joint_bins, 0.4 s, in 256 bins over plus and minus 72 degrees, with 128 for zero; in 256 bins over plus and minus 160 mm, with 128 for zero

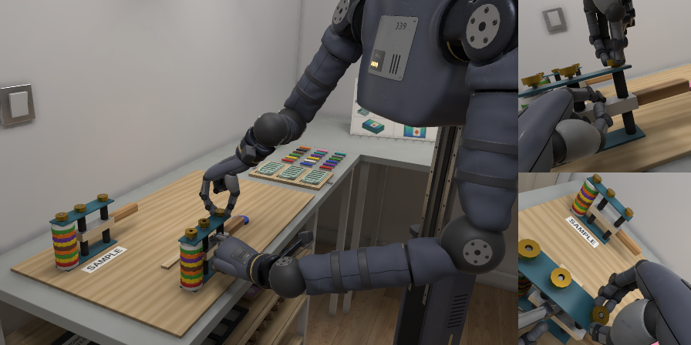R joints 19 25 -56 117 -8 -104 85, 424 -126 993, 1 0 -100, 85 -53 0, 18, tips 15 29 124, 23 62 125, 6 63 125, -10 43 56, -22 42 51. L joints 3 12 -34 75 103 -33 -75, 416 -59 892, 3 -69 -73, -64 54 -54, 0, tips 33 -78 94, 29 -110 121, 6 -40 64, -10 -37 59, -22 -38 54. Torso joints 911. Camera 623 767 1423, -29 -89 -35, -96 29 4

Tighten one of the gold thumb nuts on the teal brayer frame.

128 129 128 128 128 129 127 43 127 116 131 129 133 129 128 134 130 128 128 128 128 128 128 128 128 128 128 128 128 127 0 128 128 128 128 128 128 128 128 128 128 128 128 128 128 128 128
